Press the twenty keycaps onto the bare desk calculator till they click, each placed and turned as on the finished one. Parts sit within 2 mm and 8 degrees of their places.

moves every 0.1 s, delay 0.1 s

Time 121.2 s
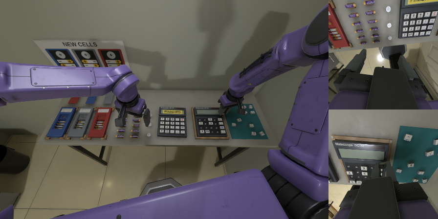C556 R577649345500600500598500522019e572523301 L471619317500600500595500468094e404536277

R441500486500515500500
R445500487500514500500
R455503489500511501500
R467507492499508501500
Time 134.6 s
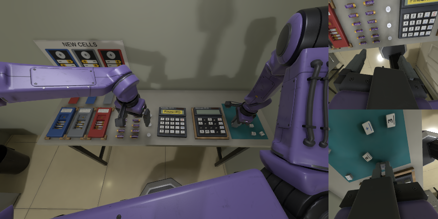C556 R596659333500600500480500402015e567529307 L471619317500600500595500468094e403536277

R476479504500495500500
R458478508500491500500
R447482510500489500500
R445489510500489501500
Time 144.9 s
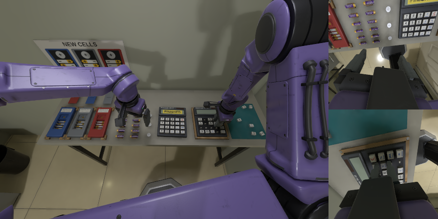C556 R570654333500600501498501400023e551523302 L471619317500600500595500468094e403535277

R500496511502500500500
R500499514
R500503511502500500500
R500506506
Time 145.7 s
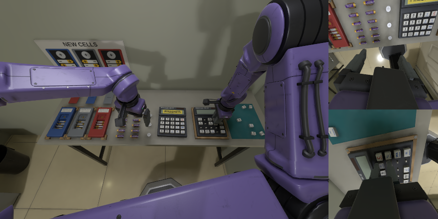C556 R570654338500600503498503400023e551524304 L471619318500600500595500468094e404536278

hold
hold
hold
R500501500
R501494500e495496495
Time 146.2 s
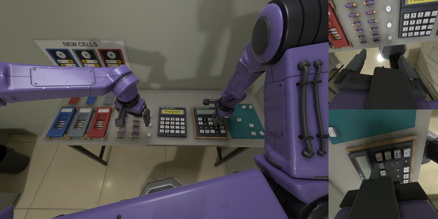C556 R570654337500600503499503400023e551524304 L471619318500600500595500468094e404536278

R507488499e497492492
R517483498e503490492
R534486496500500500500e518492497
R551493495e531497502
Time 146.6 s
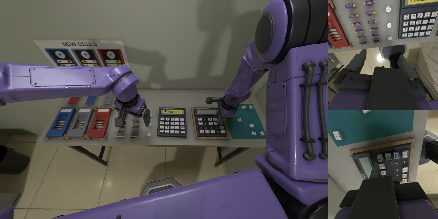C556 R573650336500600503499503400023e550522301 L471619317500600500595500468094e404536277

R562499495499501500500e539502505
R567501494e541505505
R567500494e540507504
R565501493499500499500e540510503
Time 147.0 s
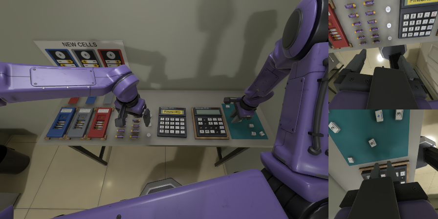C556 R594649334499600502498502400023e562522302 L471619317500600500595500468094e403536277

R561511493498500499500
R555521494
R542524496
R529521498
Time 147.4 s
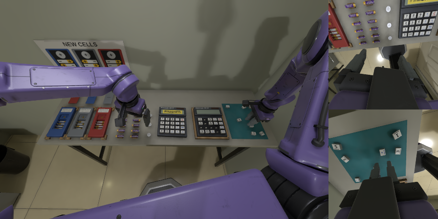C556 R615653332499600500498500400023e576527304 L471619317500600500595500468094e403536277

R515515499
R505511499
R500507499
R499505500
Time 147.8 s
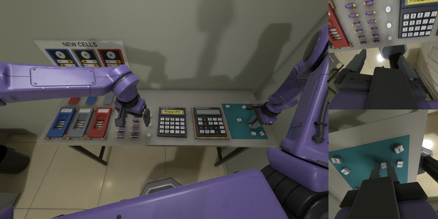C556 R620659332500600500498500400023e583533306 L471619317500600500595500468094e403536277

hold
hold
R500500500
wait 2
R500500500500500500477
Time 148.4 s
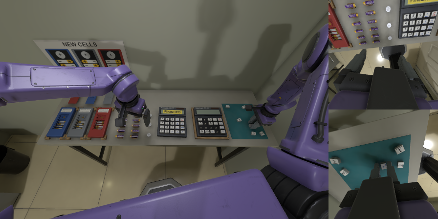C556 R620660332500600500498500400023e583534306 L471619317500600500595500468094e403536277

hold
hold
hold
R500496500
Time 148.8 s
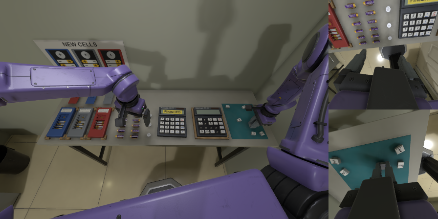C556 R620660332500600500498500400015e583534306 L471619317500600500595500468094e403536277

R500489500
R497483499
R490482498
R479481494
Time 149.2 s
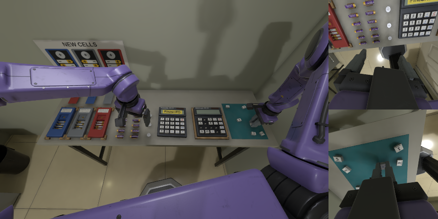C556 R620656332500600500498500400015e582532305 L471619317500600500595500468094e403536277

R464478492
R453481489
R447488488
R446495486
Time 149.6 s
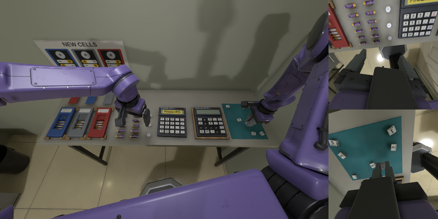C556 R607649329501600501498501400015e574524302 L471619317500600500595500468094e403536277

R447499487
R447500487
R446500487
R448500487
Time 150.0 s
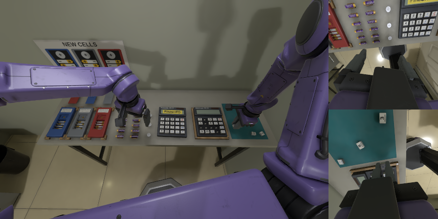C556 R588649325501600500498500400015e563519299 L471619317500600500595500468094e403536277

R452500489500499501500
R461503491
R472507494
R483509496
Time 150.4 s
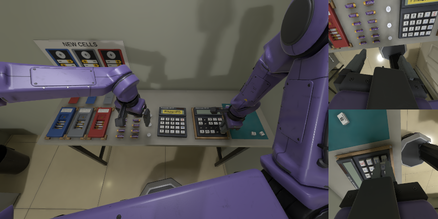C556 R573649321500600500499500400015e554516296 L471619317500600500595500468094e404536277

R492508498
R497505499
hold
hold
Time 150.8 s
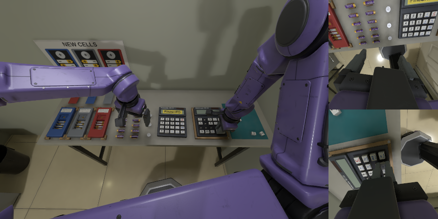C556 R569652320500600500498500400015e554518297 L471619317500600500595500468094e403536277

hold
R500500500
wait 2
R500503500
R500506500
R500507500
R500508500
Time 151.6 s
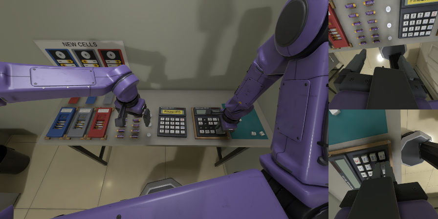C556 R569653321500600500498500400015e554518298 L471619317500600500595500468094e403536277

R500509500
R500511500
R500508500
hold
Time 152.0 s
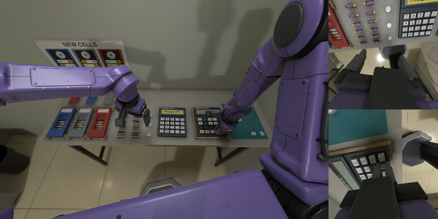C556 R570655321500600500499500400015e556520300 L471619317500600500595500468094e404536277

R500505500
R500502500499500500500
hold
hold
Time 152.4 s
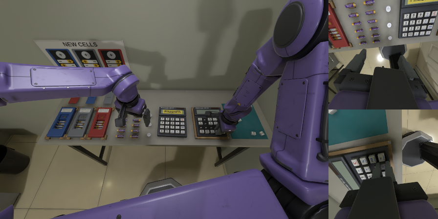C556 R570655321500600500498500400015e556520300 L471619317500600500595500468094e404536277

hold
R500502500500500500512
hold
hold
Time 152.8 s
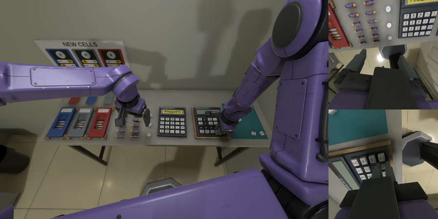C556 R570655321500600500498500400027e556520300 L471619317500600500595500468094e404536277

hold
R500500500
R500495500
R501489500
R507483500500499500500
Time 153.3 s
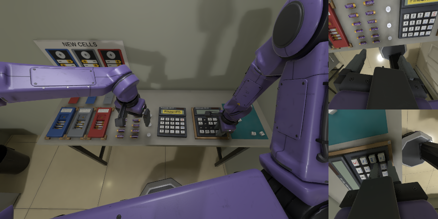C556 R569654320500600500498500400027e555520300 L471619317500600500595500468094e403536277

R517482499500497500500
R534487499500494500500
R550494500500492500500
R560499500499490500500
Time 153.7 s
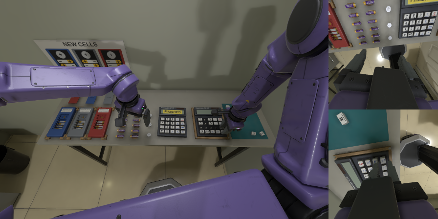C556 R577649320500600501503501400027e557516296 L471619317500600500595500468094e404536277

R564501500499490500500
R565501499500489500500
R564500498500489499500e538509500
R564500498500489499500e536510499
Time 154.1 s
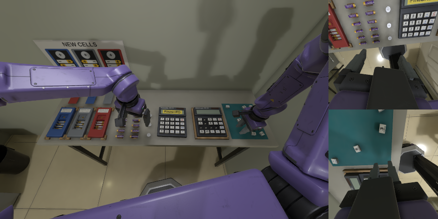C556 R599649320499600500515500401027e571518296 L471619317500600500595500468094e403536277

R564502499500490499500e535513500
R560511499500490499500
R554521499500491499500
R541524499500493499500
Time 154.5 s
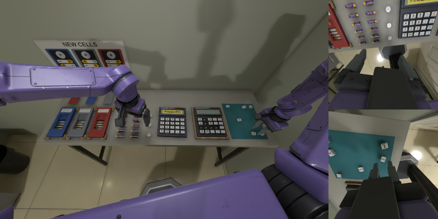C556 R620651320500600500528500404027e584522296 L471619317500600500595500468094e403536277

R528521500
R514515501500498500500
R505511501
R501507500
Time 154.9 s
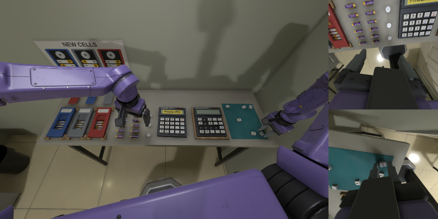C556 R630658319499600500533500405027e594530297 L471619317500600500595500468094e403536277

R500504500
R500502500
hold
hold
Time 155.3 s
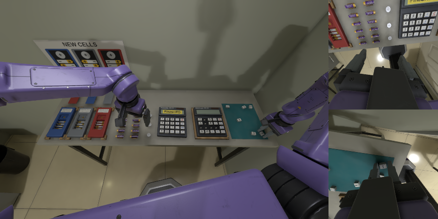C556 R630660319500600500533500406027e595531298 L471619317500600500595500468094e403536277

hold
R500500500
hold
hold
R500500500500500500473
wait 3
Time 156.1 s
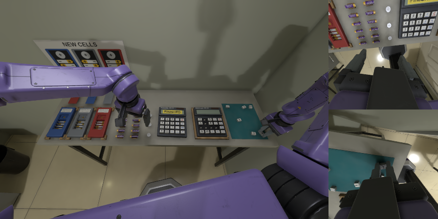C556 R630660320500600500533500406019e595532298 L471619317500600500595500468094e403536277

hold
Re507498493
Re511498489
Re514498486
R500497500
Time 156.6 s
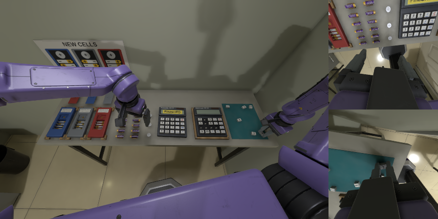C556 R630660319500600500533500406019e597531296 L471619317500600500595500468094e403535277

R499490500e503492490
R496484500500502499500
R490481501500507499500
R478480501500515500500
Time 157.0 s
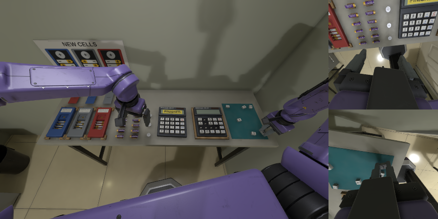C556 R629656320500600500531500405019e598529292 L471619317500600500595500468094e403535277

R460478503500527500500
R446481504500536500500
R439488505500541500500
R437495505500542501500
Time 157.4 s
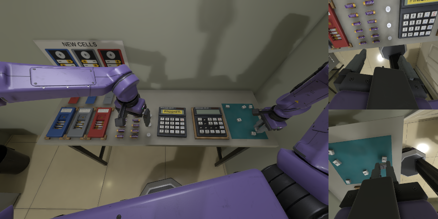C556 R615649321501600500499500400019e587521294 L471619317500600500595500468094e403535277

R437499505500543501500
R438500504500543501500
R438500504500543501500e451496504
R437500505500542500500e450498501
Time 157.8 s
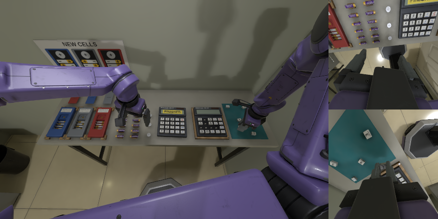C556 R594648323501600500449500414019e568518297 L471619317500600500595500468094e403535277

R437500505500542500500e447500498
R437501505500542501500e443503495
R437500505501543501500e442505490
R439500505501542501500e446506487
